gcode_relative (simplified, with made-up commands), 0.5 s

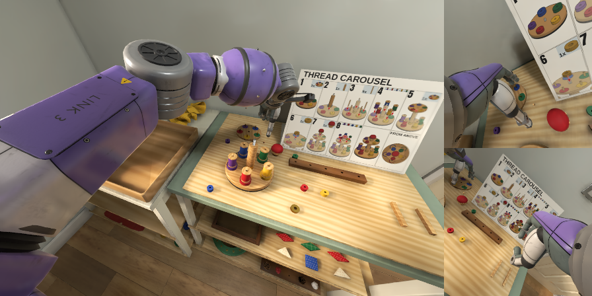R 534 -345 231, 0 0 -100, 99 17 0, 12, tips 17 28 106, 18 66 108, 6 43 74, -10 40 66. L 708 22 103, -1 1 -100, -98 -21 1, 95, tips 15 8 124, 24 -102 125, 6 -102 125, -10 -41 65. Base. Head 20 43. Camera 191 28 435, 69 24 -68, 33 -94 0

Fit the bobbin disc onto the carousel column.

T1 G91 G1 X0.0 Y0.0 Z0.0 A0.0 B0.0 C0.0 S12.4
T2 G91 G1 X36.0 Y77.2 Z-31.8 A-0.1 B0.1 C9.1 S95.1
